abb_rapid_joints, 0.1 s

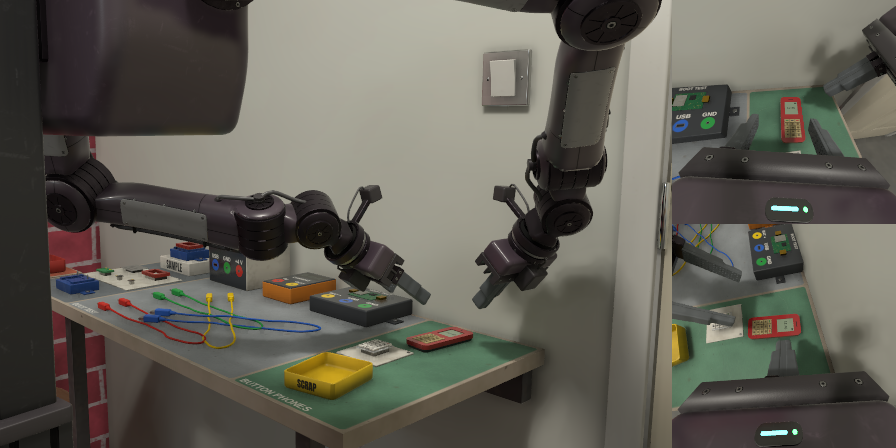R joints 83 40 -124 73 -17 30 -120, 584 -159 85, 15 63 -76, 97 -24 0, 0. L joints 19 17 -66 93 27 -48 -152, 529 -52 93, 77 -24 -59, -31 -95 -2, 72. Torso joints 842. Base. Camera -376 -655 359, 76 63 -15, 64 -77 0
T_ROB_R: MoveAbsJ [83.4,40.5,-124.4,72.6,-17.0,29.5,-119.7], vmax, fine, tool0;
T_ROB_R: g_MoveTo 0.0;
T_ROB_L: MoveAbsJ [19.0,17.1,-66.5,93.3,26.7,-47.6,-151.7], vmax, fine, tool0;
T_ROB_L: g_MoveTo 72.0;
Set_torso [842.4];
Set_base [0.0,0.0,0.0];

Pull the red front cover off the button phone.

T_ROB_R: MoveAbsJ [83.5,40.6,-124.4,72.9,-17.0,29.4,-119.8], vmax, fine, tool0;
T_ROB_R: g_MoveTo 0.1;
T_ROB_L: MoveAbsJ [20.8,10.4,-66.0,85.2,26.7,-49.9,-149.8], vmax, fine, tool0;
Set_base [-0.1,0.1,0.0];
